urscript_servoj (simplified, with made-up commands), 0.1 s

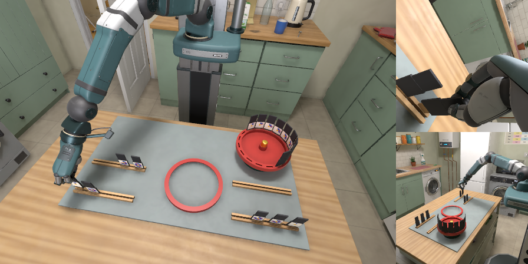R joints 23 69 64 5 -31, 739 -300 915, 1 -35 -94, 100 2 0, 1, tips 15 37 124, 21 53 125, 4 52 125. Torso joints 764. Base. Camera 1002 129 1479, -69 -7 -72, -15 99 5
servoj([0.4092, 1.2100, 1.1191, 0.0855, -0.5468])
rq_move(253)
set_thumb([0.015, 0.037, 0.124])
set_index([0.021, 0.053, 0.125])
set_middle([0.004, 0.052, 0.125])
set_torso([0.764])
set_base([0.000, 0.000, 0.0000])

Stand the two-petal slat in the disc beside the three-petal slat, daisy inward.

servoj([0.3742, 1.1029, 1.2835, 0.0280, -0.5466])
rq_move(254)
set_thumb([0.016, 0.046, 0.121])
set_index([0.021, 0.049, 0.123])
set_middle([0.005, 0.049, 0.124])
set_base([0.000, 0.000, -0.0005])
